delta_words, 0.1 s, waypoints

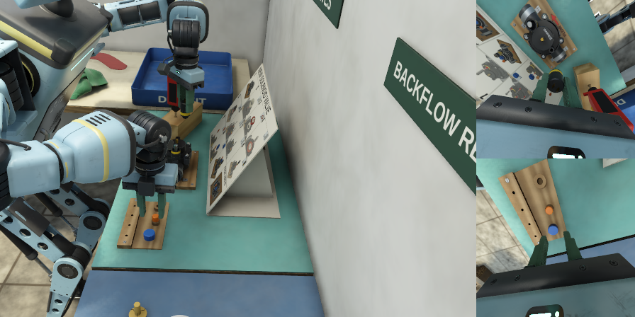R -147 621 722, 0 100 0, 100 0 -5, 32. L -110 525 1078, 0 100 1, -64 0 77, 28. Base. Camera 703, 4 54 84, 100 -8 0

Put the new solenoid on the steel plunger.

R right 0 tipaway 0 L left 12 up 1 near 72 ccw 11 close 28 B500500500
